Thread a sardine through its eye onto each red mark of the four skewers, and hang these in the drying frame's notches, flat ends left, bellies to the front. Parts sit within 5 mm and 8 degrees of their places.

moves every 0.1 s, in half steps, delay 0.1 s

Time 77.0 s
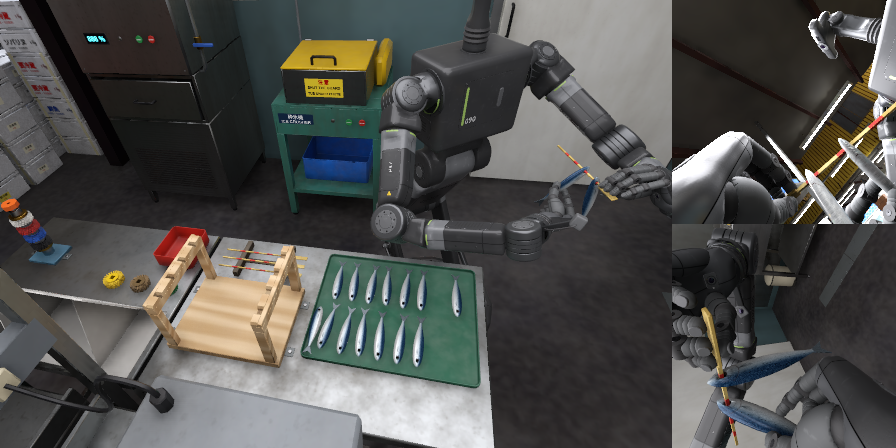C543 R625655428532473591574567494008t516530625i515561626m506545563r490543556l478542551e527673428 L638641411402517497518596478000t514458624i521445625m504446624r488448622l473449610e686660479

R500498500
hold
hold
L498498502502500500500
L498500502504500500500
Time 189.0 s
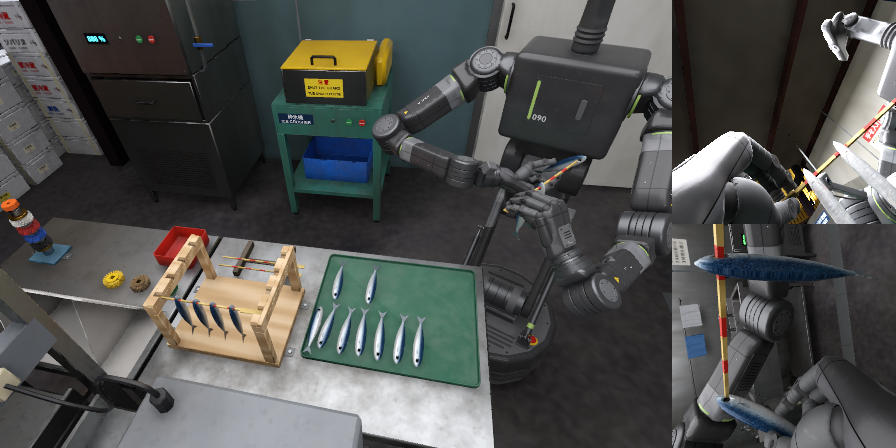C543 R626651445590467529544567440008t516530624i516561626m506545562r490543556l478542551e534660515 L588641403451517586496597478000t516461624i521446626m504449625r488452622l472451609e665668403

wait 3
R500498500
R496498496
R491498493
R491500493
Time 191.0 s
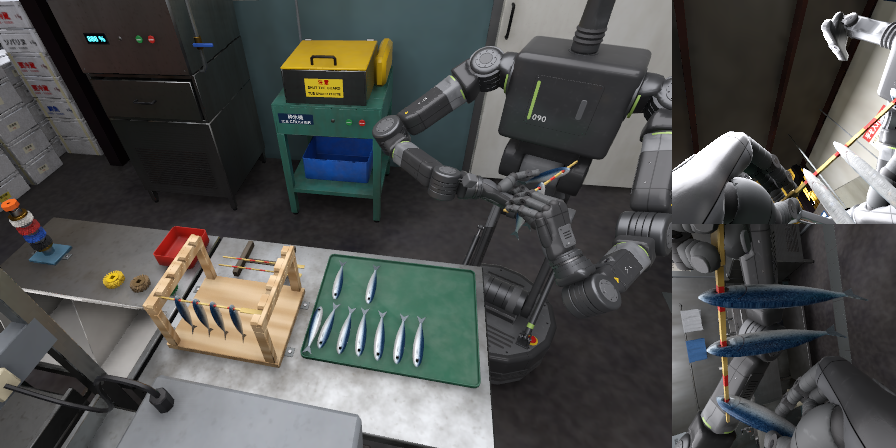C543 R610652434590467530544567440008t516530624i516561626m506545562r490543556l478542551e534659511 L588641403451517586496597478000t516461624i521446626m504449625r488452622l472451609e665668403

R465498474
R476498482
R487498489 Lt500485494i499509496r500502499
R493500495502500500500 Lt500486495i499508497
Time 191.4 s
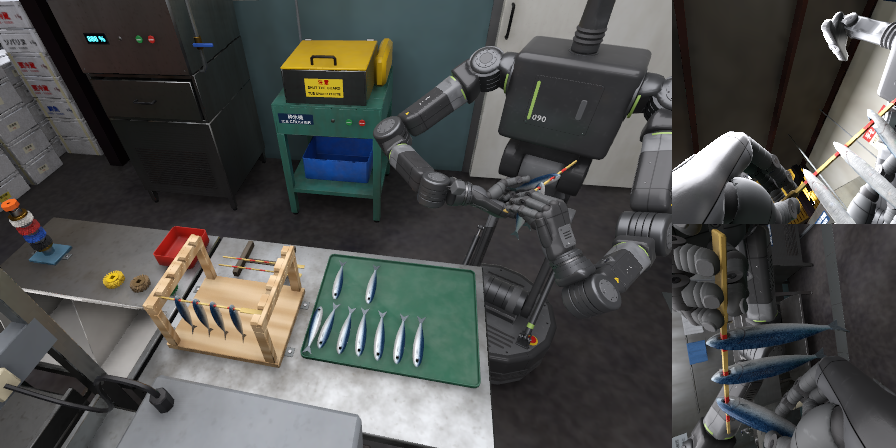C543 R605652430590467530544567440008t516530624i516561626m506545562r490543556l478542551e535659508 L588641403451517586495597478000t516461624i521446625m504449625r487452621l472451609e665668403

Lm500503498
R502498502
Lt500485494i499509496m500504498
Lt500486495i499508497
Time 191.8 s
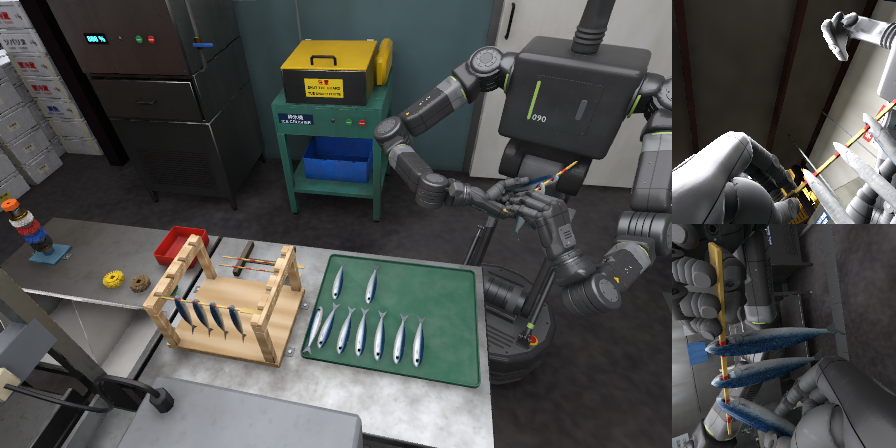C543 R604652429590467529544567441008t516530624i516561626m506545562r490543556l478542551e535659508 L588641403451517586495597478000t516461624i521446625m504449625r487452621l472451609e665668403

hold
R500498500 Lm500503499
R498498498
Re498494498
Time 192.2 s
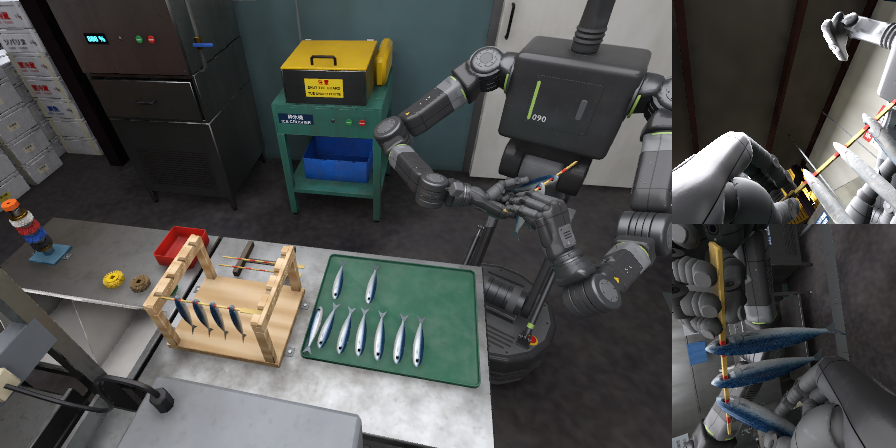C543 R604652429590467529544567440008t516530624i516561626m506545562r490543556l478542551e535659508 L588641403451517586496597478000t516461624i521446625m503449625r487452621l472451609e665668403

Rt500505499i500495498
Rt499500500i500499500
R502504502t500499500i500501500
R502510502t500499500i500501500
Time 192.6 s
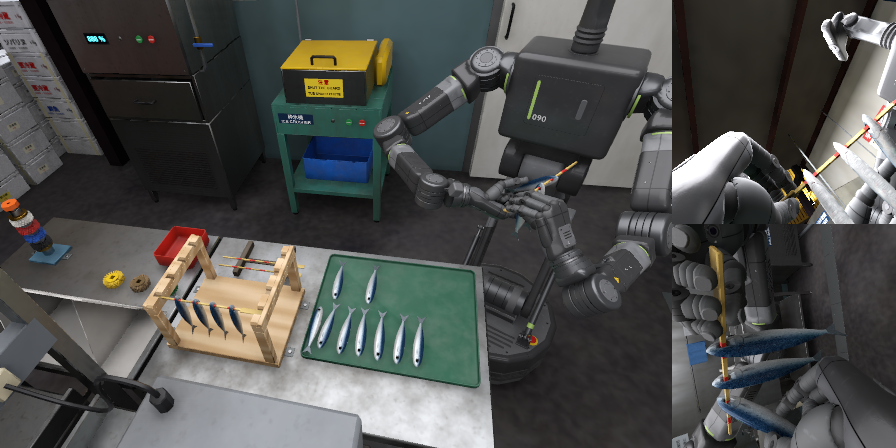C543 R604653429590467529544567440010t515528624i516562626m506545562r490543556l478542551e534658508 L588641403451517586495597478000t516461624i521446625m503449625r487452621l472451609e665668403

R502524502t501498500i500502500
R502540502t501497500i500502500 Lt500485494i500509496m501504498
R502558502t500495500i500507500m500499504r500498504l500499503 Lt500483493i500510496r501503499
R500572502t499497500i499505499 Lt501480492i499511495m501505497
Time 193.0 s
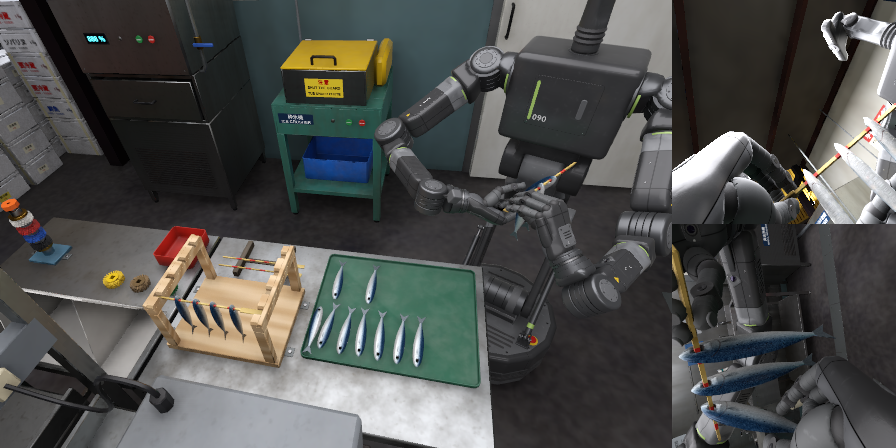C543 R604660429590467529544567440015t516525624i516565626m506545563r490543556l478542551e536661508 L588641403451517586495597478000t516461624i522446625m504449625r487451621l472451609e665668403

R492572499501504506500t499500500m500499508r500498507l501498506 Lt501479491m500506497r501504498
R477566496503510514500m500499507r500500504l500499503e497500510
R457556493507516525500m500498505r500500504l500500503 Li499511495r501505498
R434544489510522537500m500499503r500500502l500500502 Li500512495m501505497r501504498
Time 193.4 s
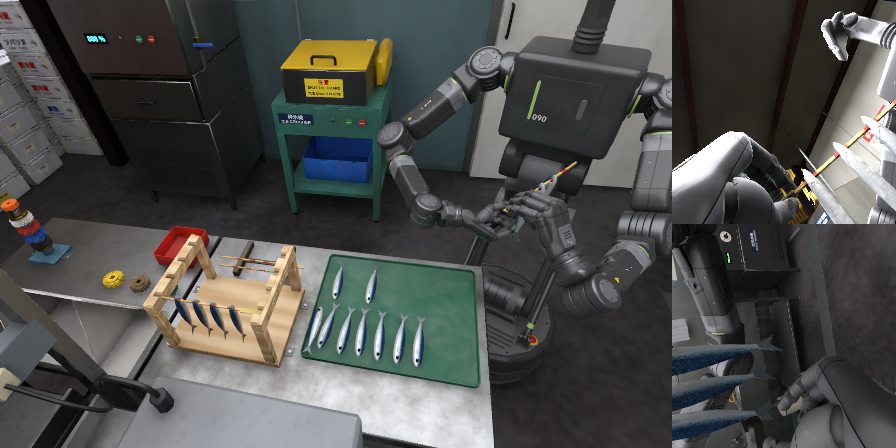C543 R599674428594474523535572440016t515525624i515569625m506543571r490541563l478540556e536662510 L588641403451517586495597478000t516460624i520446625m503449625r487452621l472451609e665667403

R420536488513528545500m500500502r500500502
R414530487513532549500r500500502
R414528485514532551500m500501502l500500501 Li498511496
R414526485514532551500r500499501
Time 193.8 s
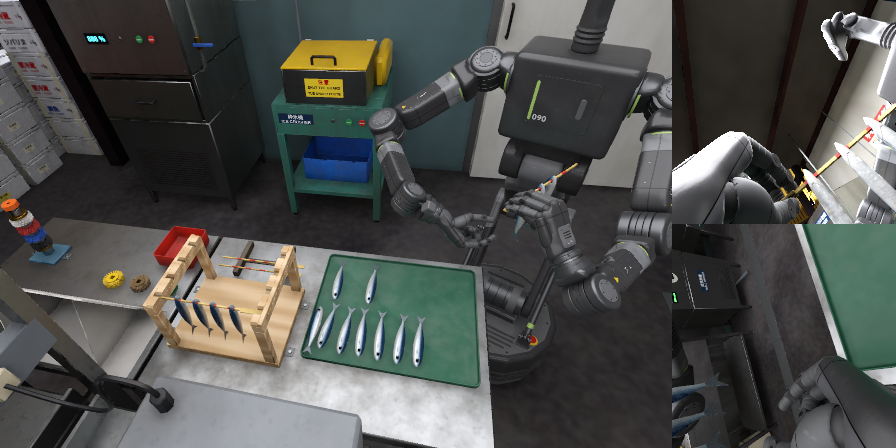C543 R583683425600504502498583444016t515525624i515569625m507543573r490541565l478540558e530652516 L588641403451517586495597478000t516461624i522446625m504449625r487452621l472451609e665667403

R414526487512534551500r500499501
R414528489511534549500l501499501
R414528489511534549500 Li500512495
R414528489512536551500
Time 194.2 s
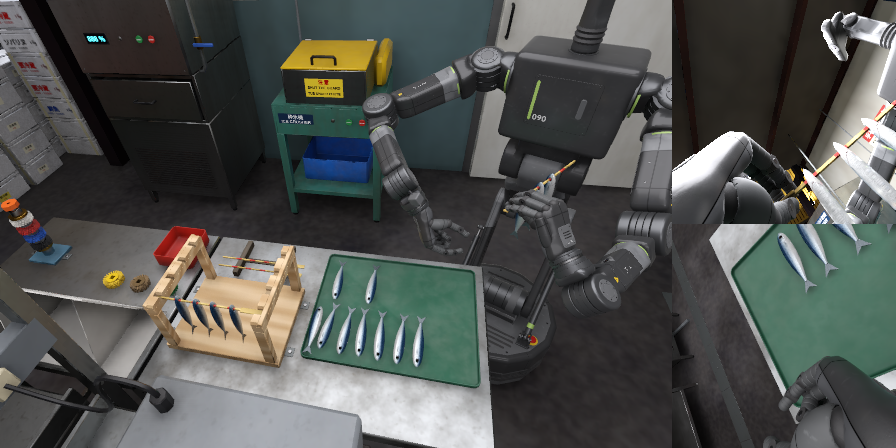C543 R564690421591537482458580457016t515525624i515569625m507543574r490540566l479539559e526643520 L588641403451517586495597478000t516460624i521446625m504449625r487452621l472451609e665667403

R417528491512536551500
R417528491512536551500e493466491
R417528493509536549500
R419528495509536549500 Li498510495
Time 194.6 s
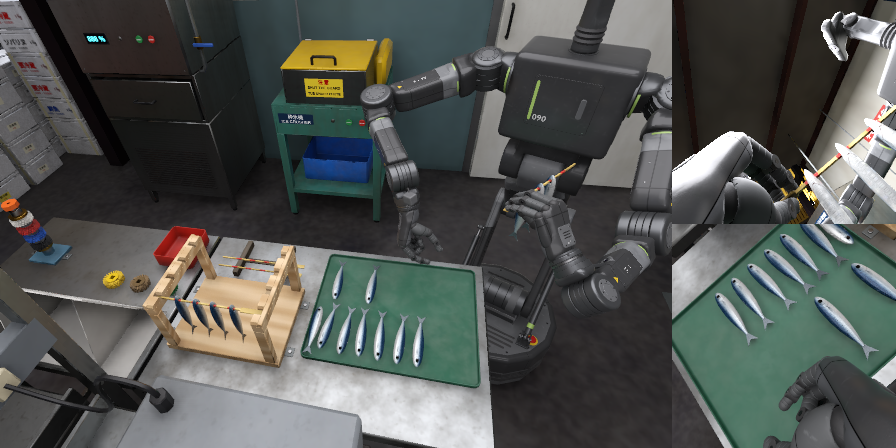C543 R546697419566567466425562477016t515525624i515569625m507543574r490540566l479539559e524636519 L588641403451517586495597478000t516461624i522446625m504449625r487452621l472451609e665668403

R423530496509536549500
R425530498508536551500
R426530500508538551500
R428530502505538550500
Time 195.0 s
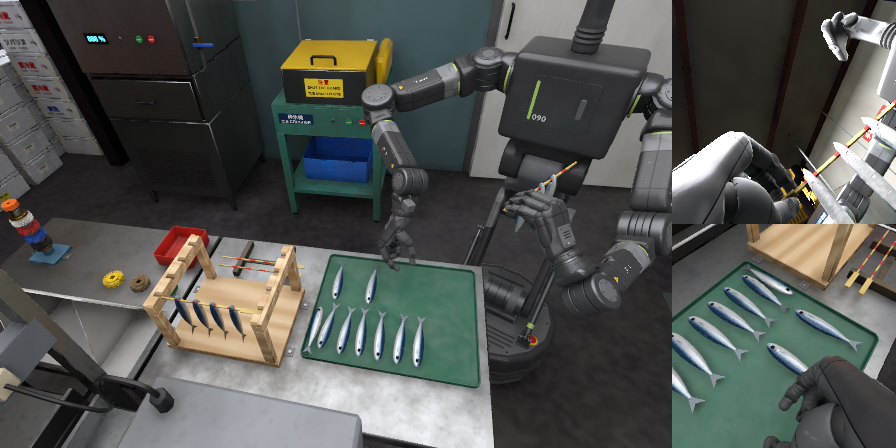C543 R528704419531586458406534501016t515525624i515569625m507543574r490540566l479539559e525637515 L588641403451517586495597478000t516460624i522446625m504449625r487452621l472451609e665668403

R434528503505536548500e513516456
R442526504505532544500e515516456
R458518503504524534500
R474514503503516524500
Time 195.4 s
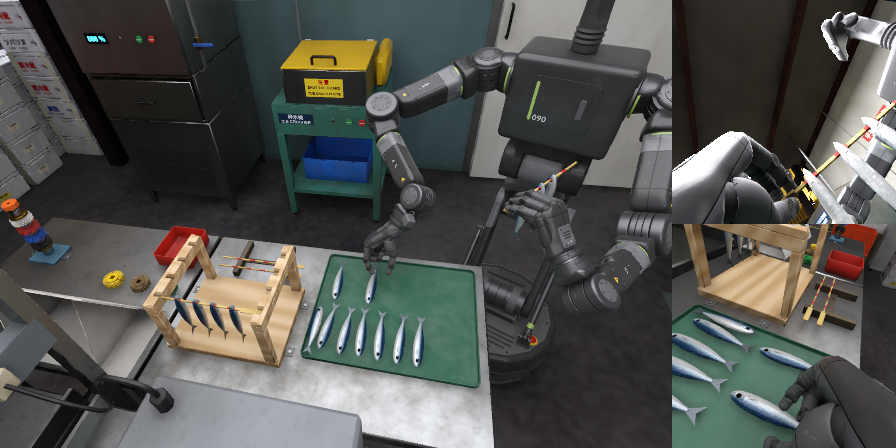C543 R515709419496591458403506522016t515525624i515569625m507543574r490540566l479539559e528640507 L588640403451517586495597478000t516460624i522446625m504449625r487452621l472451609e665668403

R486508503502510514500
hold
hold
R502498502
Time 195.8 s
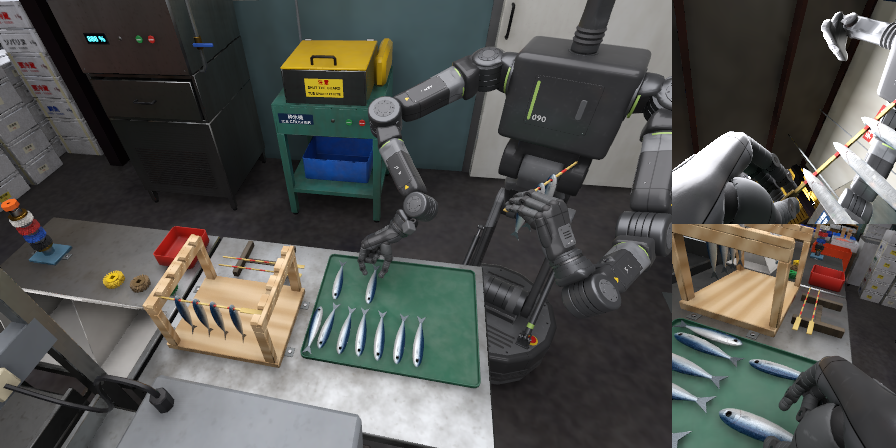C543 R512711420489591459404500527016t515525624i515569625m507543574r490540566l479539559e528641505 L588641403451517586495597478000t516460624i522446625m504449625r487452621l472451609e665668403

hold
R502500502
R502506502
R502516502
R502528502
R502536502
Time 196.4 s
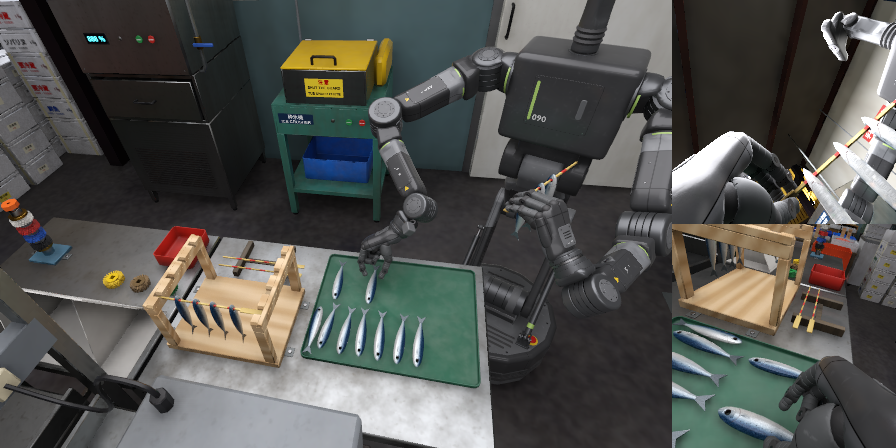C543 R512713420489591459404500527016t515525624i515569625m507543574r490540566l479539559e529643505 L588641403451517586495597478000t516460624i522446625m504449625r487452621l472451609e665668403

R502530500
R502520500t500503500i500498500
Rt500505500i500496500
Ri500496500
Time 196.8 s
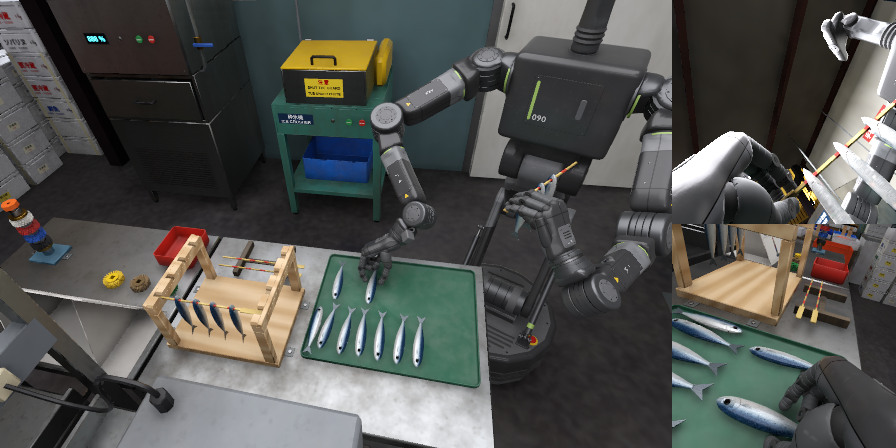C543 R512719420489591459404500526015t516526624i515569625m507543574r490540566l479539559e530645504 L588641403451517586495597478000t516460624i522446625m504449625r487452621l472451609e665668403

Rt499505500i500495500
Rt499505500i500495500
hold
Rt499504499
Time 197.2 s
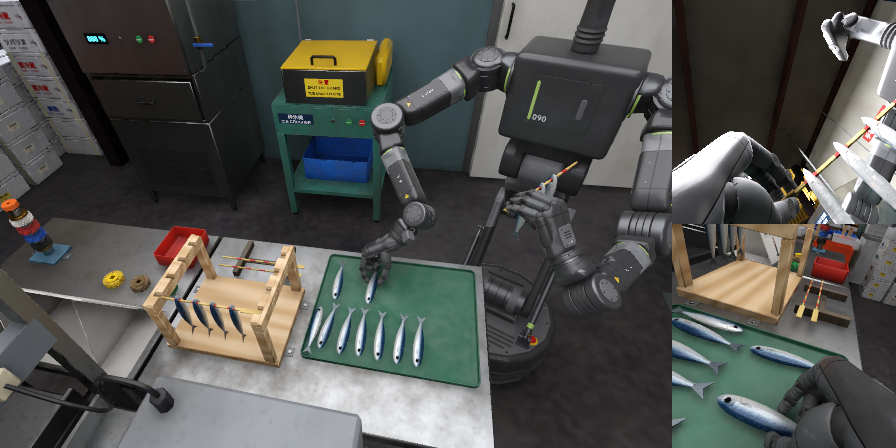C543 R513718420489590459404500526009t516529625i515564626m507543574r490540566l479539559e530645504 L588641403451517586495597478000t516460624i522446625m504449625r487452621l472451609e665668403

Rt500512496i502489496m500500498r500501498l500500498
Rt501520493i503481493m500500497r500500497
Rt502523492i504478492m500500497l501500497
Rm500500497r500500497
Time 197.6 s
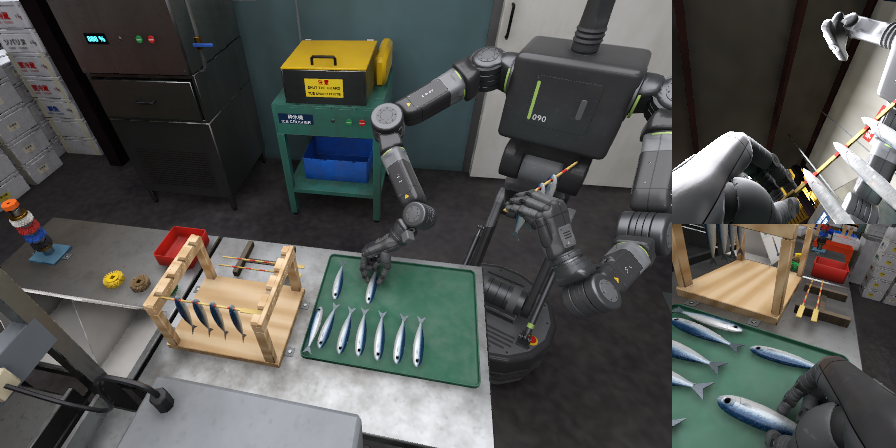C543 R512719420489591459404500526006t516532624i515562625m507543572r490540564l479539558e530645504 L588641403451517586495597478000t516460624i522446625m504449625r487452621l472451609e665668403

R502494504t501522492m500500497r500500497l501501497
R504486504i503480492m500500497r500500497
R512470503499496494500t501518494i502483494m500500497r500500497l500500498e491478507
R525456505498492486500t501511497i501489497m500500497r500500497l500500498
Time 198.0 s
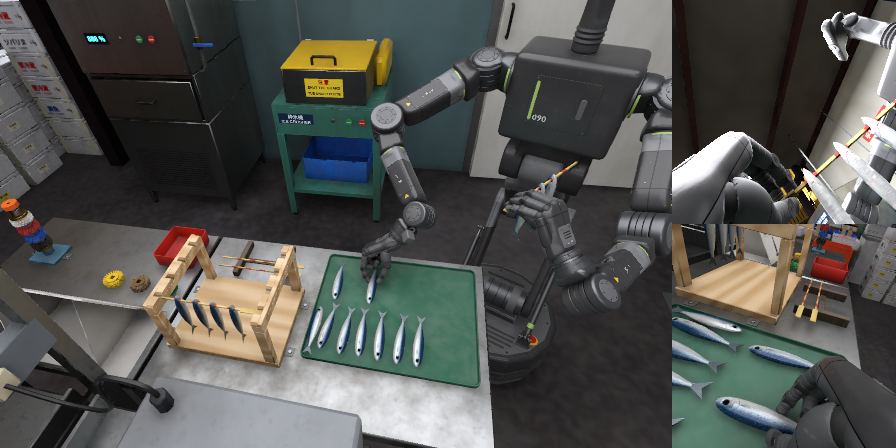C543 R513717420489591459404500526006t516532624i516562625m507544568r491540561l479540555e529644505 L588641403451517586495597478000t516460624i522446625m504449625r487452621l472451609e665668403

R545448511497484476500t501509497i501491497m500500497l500500498
R568448517496476466500m500500497r500501497l500501498
R587448523495468456500t501511497i502489497m500500497
R597450526493464451500t501513496i502487496m500501498l500501499
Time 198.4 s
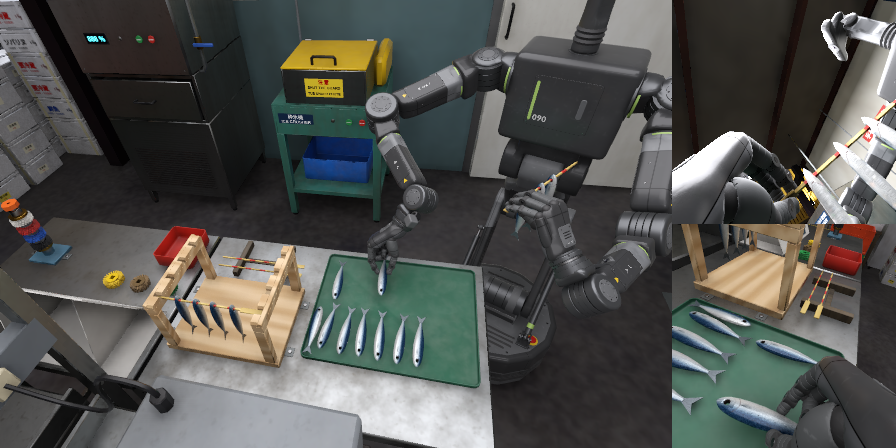C543 R524708422511590457403519514007t516531624i515563625m507544565r491540558l479540552e525638514 L588641403451517586495597478000t516460624i522446625m504449625r487452621l472451609e665668403

R604450529492462449500t501516495i502485495r499501499l500501499e485472562
R610450530490462449500t502518495i503483494m500501499
R612448532490462449500t502520494i503481493r499502499
R612448534490462449500t502521492i504479491
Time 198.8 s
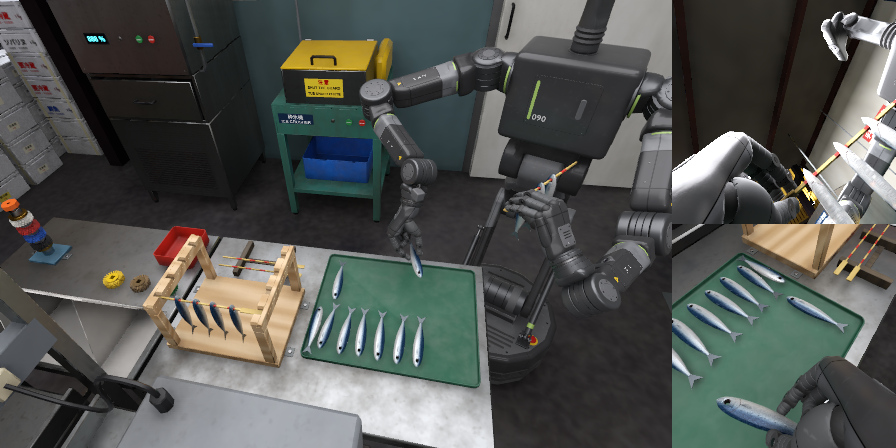C543 R546698427550577460414550489006t516532624i516563625m507545563r490541556l478541551e523634526 L588641403451517586495597478000t516460624i522446625m504449625r487452621l472451609e665668403

R615446536488462449500
R617448538488462449500i504479492
R617448538488462449500 Lt500480492i499511496r501505497
R617448538486462447500
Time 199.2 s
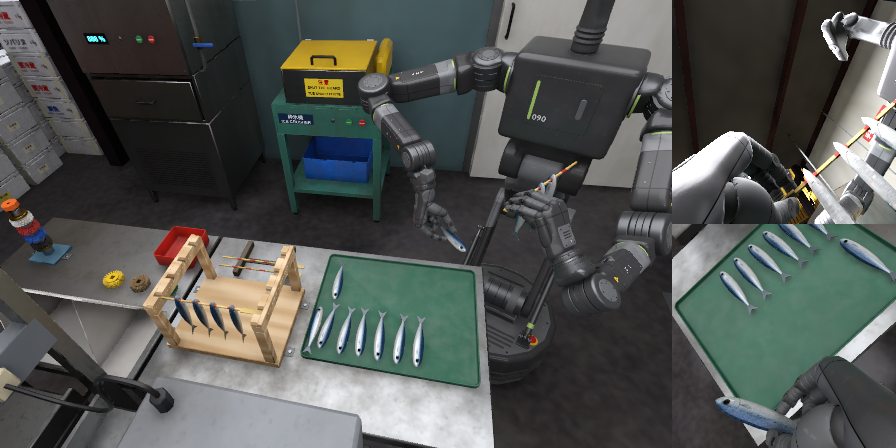C543 R569687435581551472441573466006t516533624i517562625m507545563r490543556l478541551e523635533 L588641403451517586495597478000t516460624i522446625m504449625r487452621l472451609e665668403

R617448536486462447500
R618450535486462447500e506528497
R618450533486464449500
R618450533486464449500
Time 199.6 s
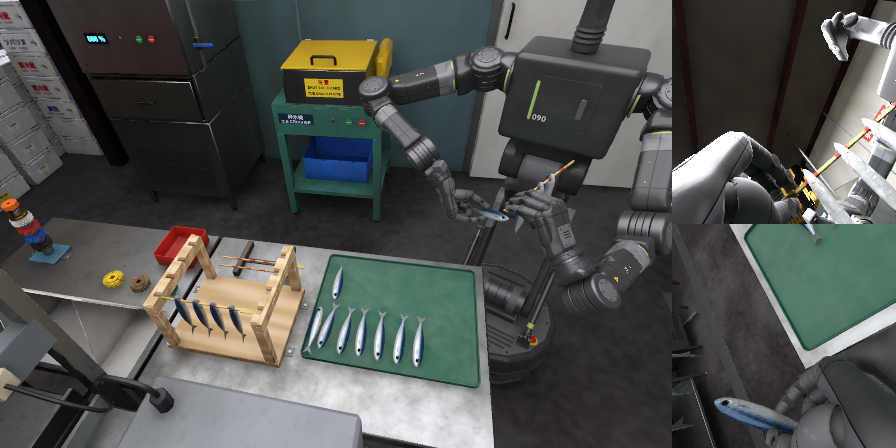C543 R592676442598518491480583448006t516533624i517563625m507545563r490543556l478541551e525640534 L588641403451517586495597478000t516461624i522446625m504449625r487453621l472451609e665668403

R618448533484464447500
R614448534484466449500t503520493
R606450529487470453500
R590452518490474459500
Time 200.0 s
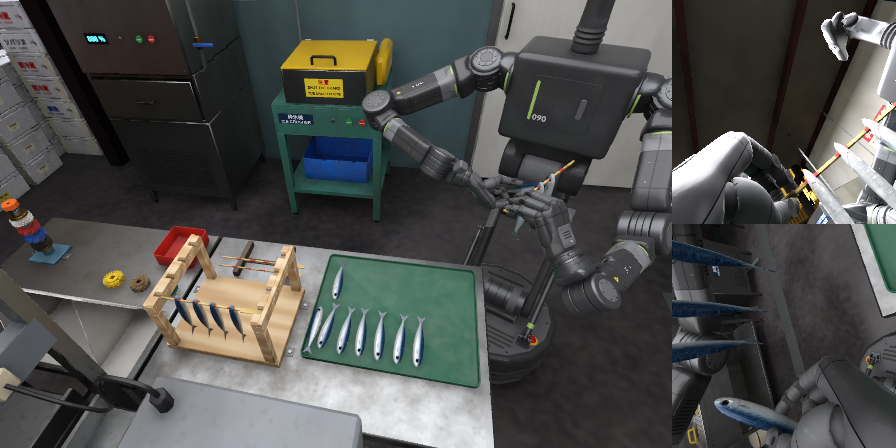C543 R615665449598484515522577440006t516533624i517562625m507545563r490543556l478541551e529652527 L588641403451517586495597478000t516461624i522446625m504449625r487453621l472451609e665668403

R567454503491480469500
R545456489494486481500t502514496i501485495
R524464479497494490500t502508498i500490497
R512468477 Lt500479491r501504498
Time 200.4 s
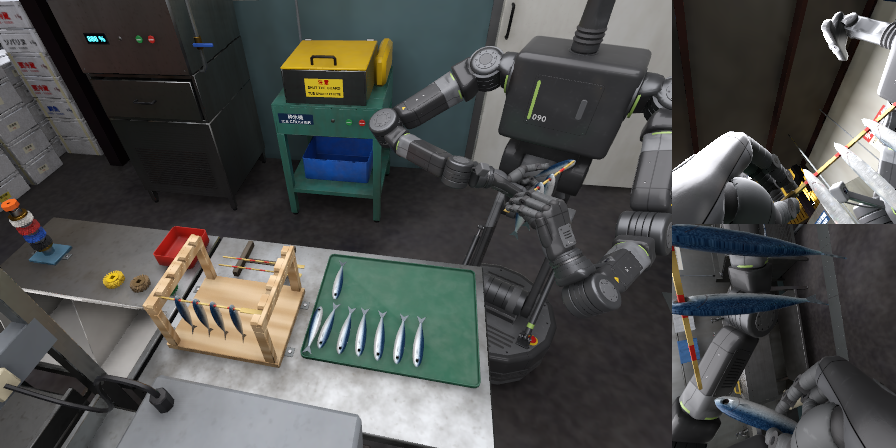C543 R627656450590468528543567440007t517532624i516562625m507545563r490543556l478541551e533659518 L588641403451517586495597478000t516461624i522446625m504449625r487453621l472451609e665667403

R504478479i501491497
R503484488
hold
R502496500
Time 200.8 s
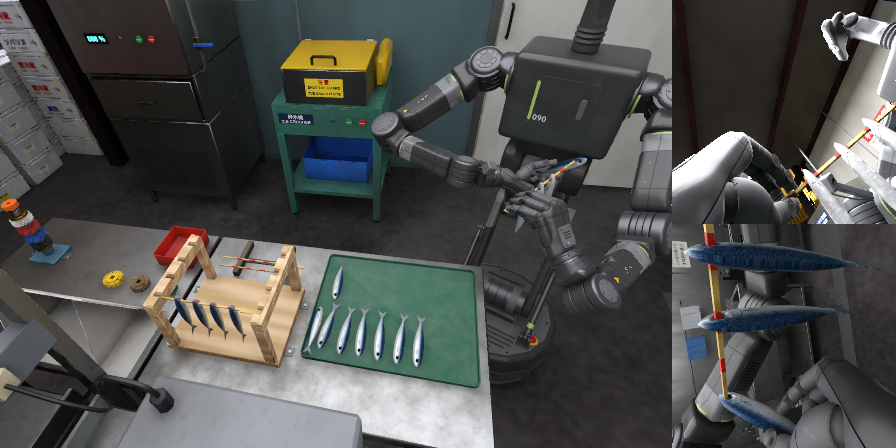C543 R627652446590467528544567440007t518531624i515563625m507545563r490543556l478541551e533658515 L588641403451517586495597478000t516461624i522446625m504449625r487452621l472451609e665668403

hold
hold
R504498504
R507500509e496494500
R506512519500500502500
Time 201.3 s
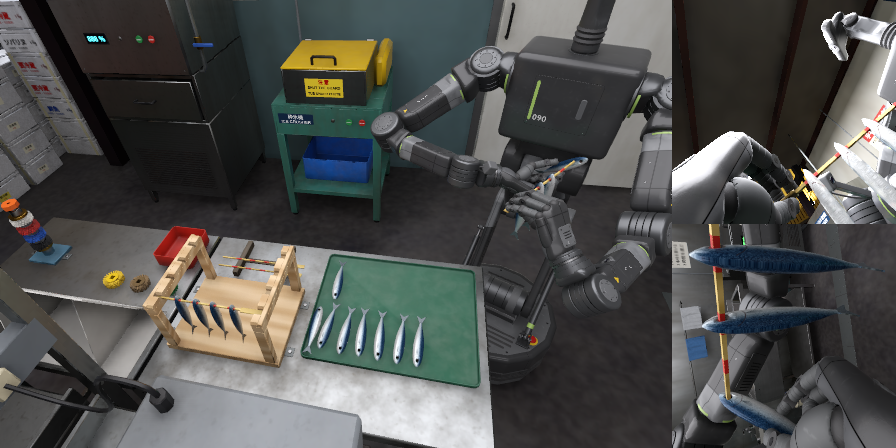C543 R628652446590467528544567439007t518531624i515563625m507545563r490543556l478541551e533658515 L588641403451517586495597478000t516461624i522446625m504449625r487452621l472451609e665668403

R497524528500502504500t499510497
R475540529503508512500
R450550523504514520500
R422552504507522531500
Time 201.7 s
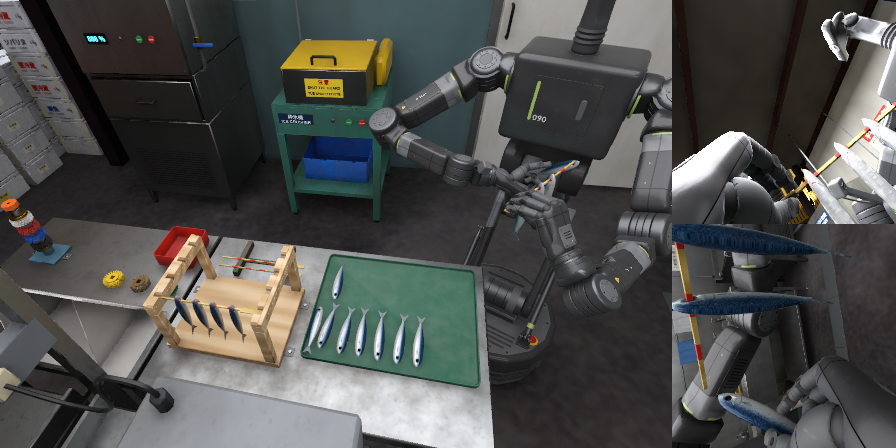C543 R623660451594473523535571439007t517532624i515563625m507545563r490543556l478541551e530656524 L588641403451517586495597478000t516461624i522446625m504449625r487452621l472451609e665668403

R404548486508528541500
R391544474511532547500t501510497i502489497
R388540470511534549500t501513496i502487496
R388538468512536551500t501515495i502485495
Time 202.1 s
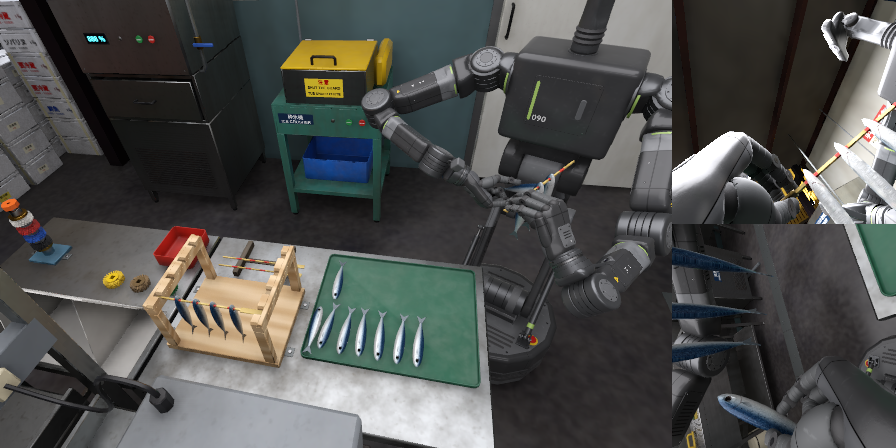C543 R603670446600501501500581441007t517532624i516563625m507545563r490543556l478541551e526644534 L588641403451517586496597478000t516461624i522446625m504449625r487452621l472451609e665668403

R388540468512536551500t501517494i502482494
R388540468512536551500t501519494i503480493e491454511
R390540468511536549500t502521493i504478492e492460503
R392540465511536549500t501521493
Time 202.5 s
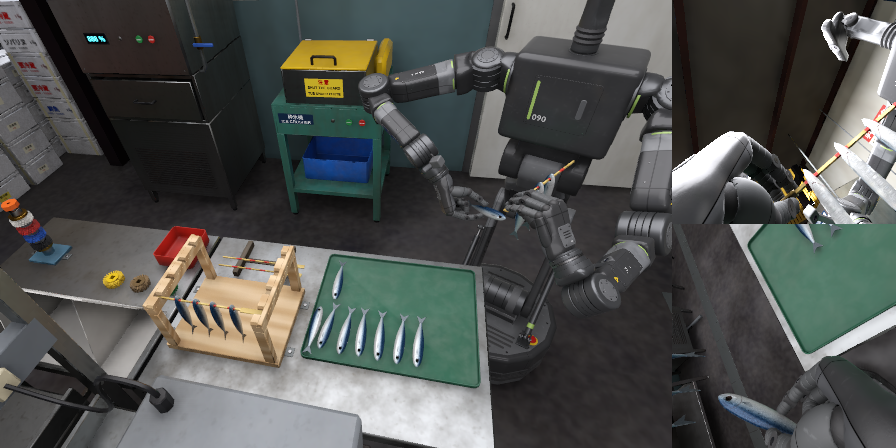C543 R579680439591535479459578453006t517532624i515562625m507545562r490543556l478541551e524635537 L588640403451517586495597478000t516461624i522446625m504449625r487452621l472451609e665667403

R392542465511536549500
R394542465512538551500
R396542465512538551500
R396542465511538549500
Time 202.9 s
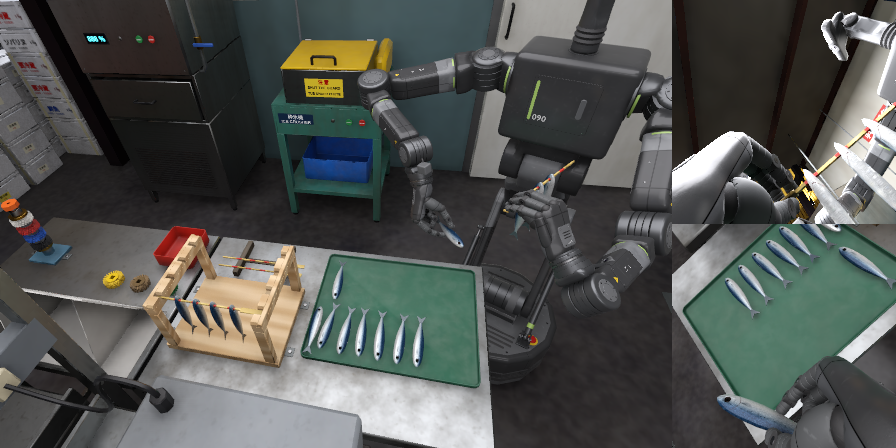C543 R556690432567564463426562474006t517532624i516562625m507545562r490543556l478541551e523632533 L588641403451517586495597478000t516461624i522446625m504449625r487452621l472451609e665668403

R398540465509538549500
R400540467510538551500
R402540468510538551500e507514435
R406540470509538549500e512516424
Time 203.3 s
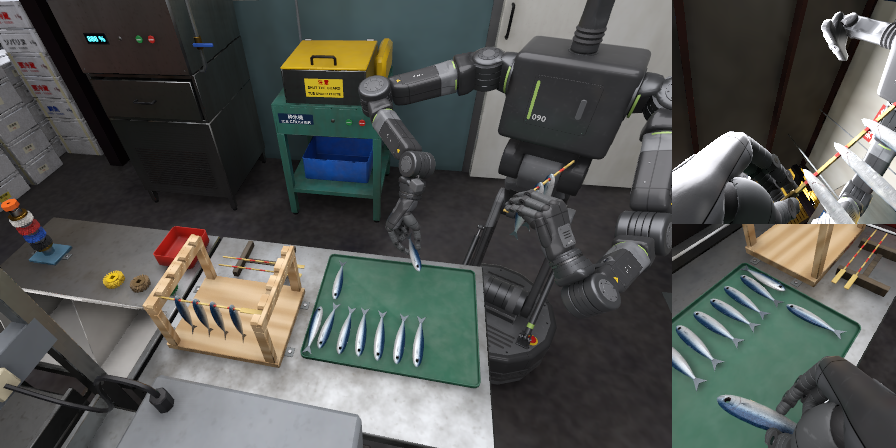C543 R533699426531584455406534499006t517532624i516562625m507545562r490543556l478541551e524635523 L588641403451517586496597478000t516461624i522446625m504449625r487452621l472451609e665668403

R410540471509538547500e516520422 Li498512495m500505498
R427538476508532541500
R444538482508526535500
R464536488505518524500
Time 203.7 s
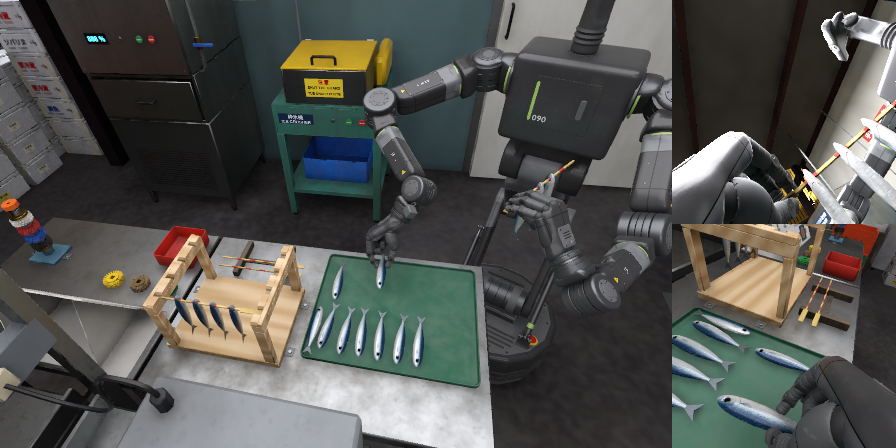C543 R515707421497590458403506522006t517532624i516562625m507545562r490543556l478541551e526639510 L588641403451517586496597478000t516461624i521446625m503449625r487452621l472451609e665668403

R481536494503510514500
R496534498t501517494i502482493
R502532500500502502500t501510497i501488496
R504530502t501508497i501491497
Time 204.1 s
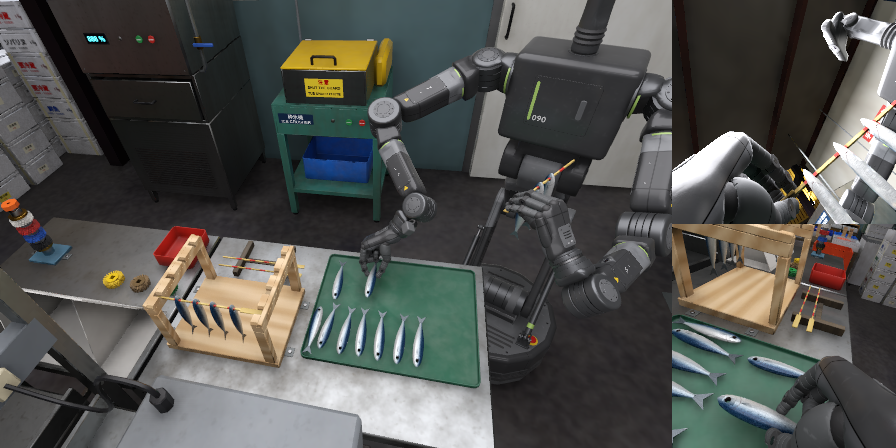C543 R512714420489591459404500526007t517532624i515562625m507545562r490543556l478541551e529643506 L588641403451517586495597478000t516461624i521446625m503449625r487452621l472451609e665668403

R504524502
R504516502
R502510502t500507498i501493498 Lm501504498r501503499
R502504500t500503500i500498500
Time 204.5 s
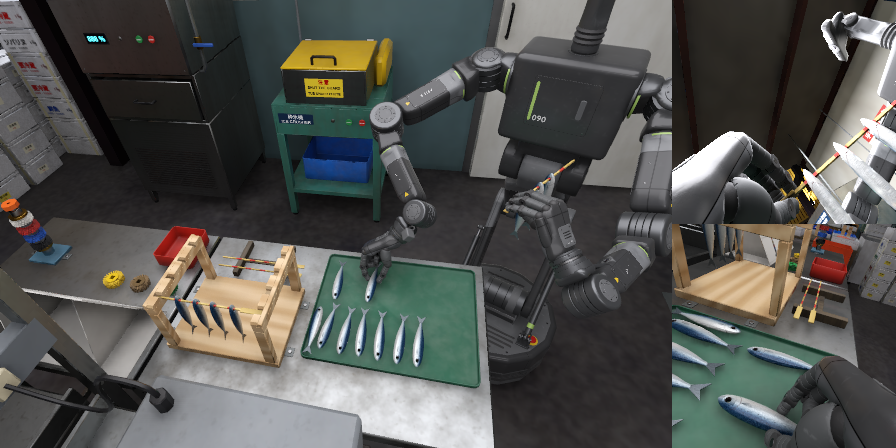C543 R512718421489591459404500527008t517531624i515562625m507545562r490543556l478541551e530645505 L588641403451517586495597478000t516461624i521446625m503449625r487452621l472451609e665668403

Rt500499500i500501500
Rt500499500i500501500
Rt500498500i500501500
Rt500498500i500502500
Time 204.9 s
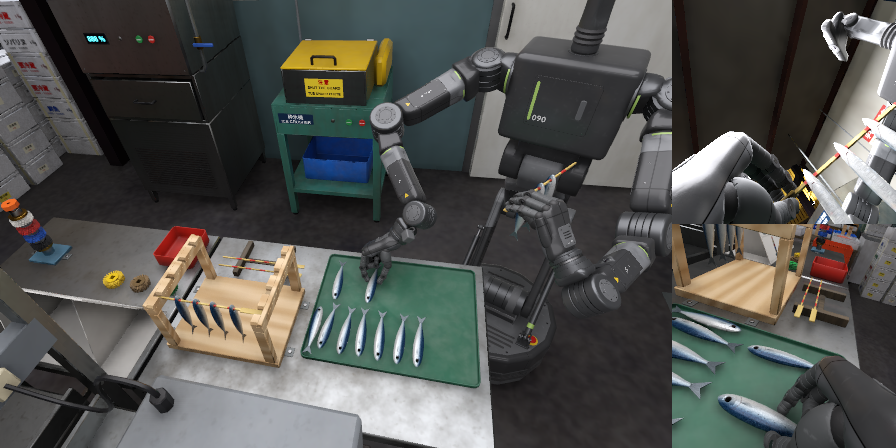C543 R513718420489591459404500527011t517529624i515564625m507545562r490543556l478541551e530646505 L588641403451517586495597478000t516460624i521446625m504449625r487452621l472451609e665668403

Rt500497500i500503500
hold
Rt499498500i500502500m500499505r500500503l500500503
Rm500499506r500499504l500499503
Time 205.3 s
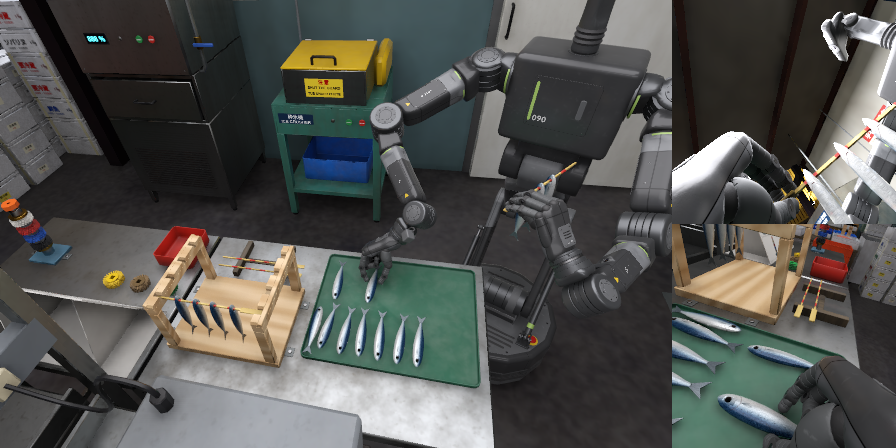C543 R513718420489591459404500527015t516526624i515567625m507544563r490543557l478541551e530646505 L588641403451517586495597478000t516460624i521446625m504449625r487452621l472451609e665668403

R502496502t499499500i500501500m499501507r500498507l501498506
R502490502m499500506r500499504l500499504
R502482502m500500505r500501503l500500503e498488496
R502470502m500499504r500500502l500500502e494480501
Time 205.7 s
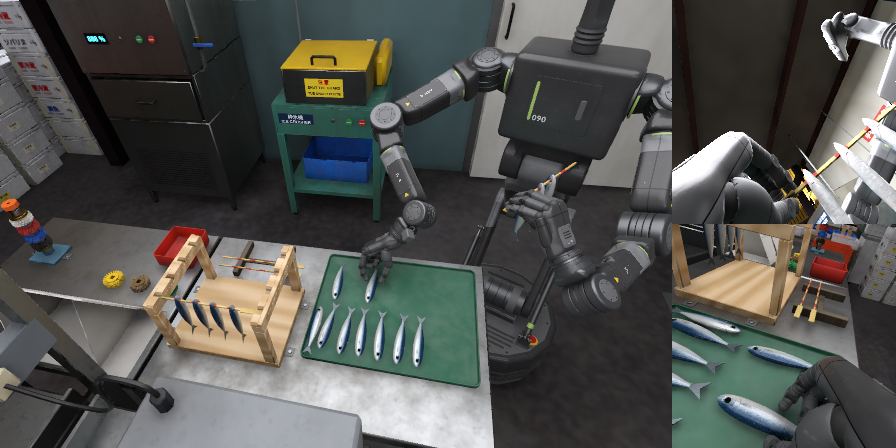C543 R513717421489591459404500527016t516525624i515569625m506544572r490541563l478540557e529645505 L588641403451517586495597478000t516460624i521446625m504449625r487452621l472451609e665668403

R502462500m500500502r500500502
R502466502
R502474500m500500501r500499501l501500501
R502486502r500499501
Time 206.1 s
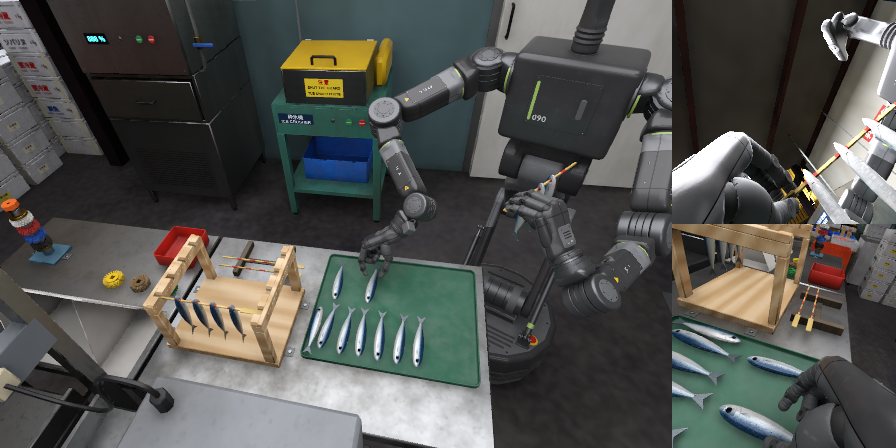C543 R513711421489591459404500527016t516525624i515569625m506544574r490541565l478540558e528641506 L588641403451517586495597478000t516460624i521446625m504449625r487452621l472451609e665668403

hold
Rr500500501l500499501
Rr500500501
hold
R502502500
R502512500500502500500
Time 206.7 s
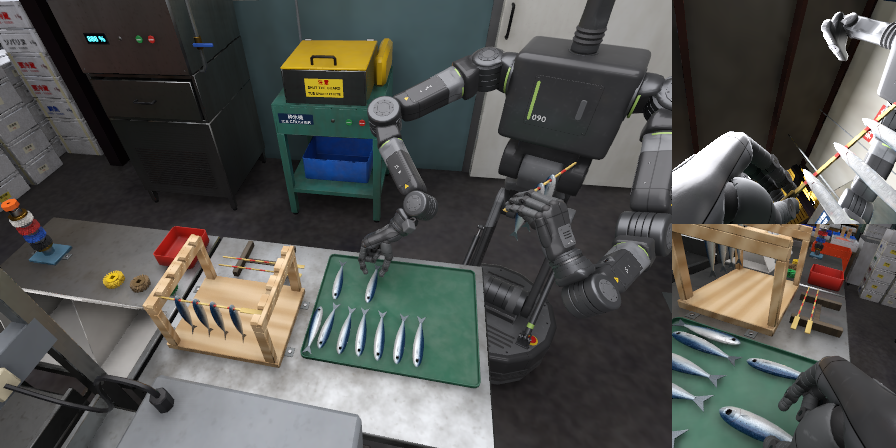C543 R513711421489591459404500527016t516525624i515569625m506543574r490540566l479539560e528641506 L588641403451517586495597478000t516460624i521446625m504449625r487452621l472451609e665668403

R502524500500504500500
R502532502500504500500
R502532500
R504526500500502502500
